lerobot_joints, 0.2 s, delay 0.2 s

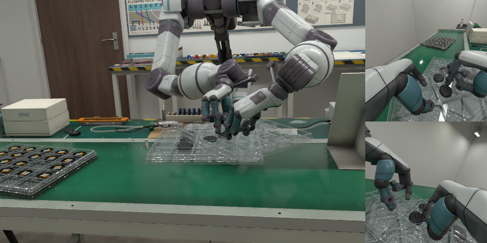R joints 69 0 -61 84 -21 -85 88, 812 196 72, 43 10 -90, 84 -41 36, 0, tips 30 54 100, 26 60 154, 8 54 93. L joints 83 39 -51 57 102 -70 -29, 861 276 79, -30 -36 -88, -77 64 0, 27, tips 21 -26 153, 22 -91 154, 9 -54 93. Torso joints 440. Base. Camera 1962 519 441, -90 -35 -27, -34 94 -6
{"right_j1.pos": 68.6, "right_j2.pos": -0.1, "right_j3.pos": -61.0, "right_j4.pos": 84.3, "right_j5.pos": -20.5, "right_j6.pos": -84.7, "right_j7.pos": 88.0, "right_grip.pos": 0, "right_thumb_x.pos": 29.8, "right_thumb_y.pos": 54.2, "right_thumb_z.pos": 99.9, "right_index_x.pos": 25.8, "right_index_y.pos": 59.6, "right_index_z.pos": 153.6, "right_middle_x.pos": 8.0, "right_middle_y.pos": 54.3, "right_middle_z.pos": 93.1, "left_j1.pos": 83.4, "left_j2.pos": 38.6, "left_j3.pos": -50.9, "left_j4.pos": 56.9, "left_j5.pos": 101.8, "left_j6.pos": -69.5, "left_j7.pos": -29.1, "left_grip.pos": 22, "left_thumb_x.pos": 21.4, "left_thumb_y.pos": -25.5, "left_thumb_z.pos": 153.4, "left_index_x.pos": 22.0, "left_index_y.pos": -90.6, "left_index_z.pos": 154.4, "left_middle_x.pos": 8.8, "left_middle_y.pos": -54.3, "left_middle_z.pos": 93.1, "t1.pos": 440.3, "forward.pos": 0.0, "left.pos": 0.0, "turn_left.pos": 0.0}

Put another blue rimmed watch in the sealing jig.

{"right_j1.pos": 68.4, "right_j2.pos": -0.8, "right_j3.pos": -61.3, "right_j4.pos": 83.4, "right_j5.pos": -20.9, "right_j6.pos": -84.4, "right_j7.pos": 88.3, "right_grip.pos": 0, "right_thumb_x.pos": 29.8, "right_thumb_y.pos": 54.4, "right_thumb_z.pos": 99.6, "right_index_x.pos": 25.7, "right_index_y.pos": 59.5, "right_index_z.pos": 153.9, "right_middle_x.pos": 8.0, "right_middle_y.pos": 54.3, "right_middle_z.pos": 93.0, "left_j1.pos": 83.6, "left_j2.pos": 38.6, "left_j3.pos": -52.1, "left_j4.pos": 56.4, "left_j5.pos": 102.7, "left_j6.pos": -68.9, "left_j7.pos": -29.7, "left_grip.pos": 22, "left_thumb_x.pos": 21.3, "left_thumb_y.pos": -25.7, "left_thumb_z.pos": 153.4, "left_index_x.pos": 21.9, "left_index_y.pos": -90.4, "left_index_z.pos": 154.4, "left_middle_x.pos": 8.7, "left_middle_y.pos": -54.5, "left_middle_z.pos": 92.8, "t1.pos": 441.2, "forward.pos": -0.1, "left.pos": 0.0, "turn_left.pos": 0.0}
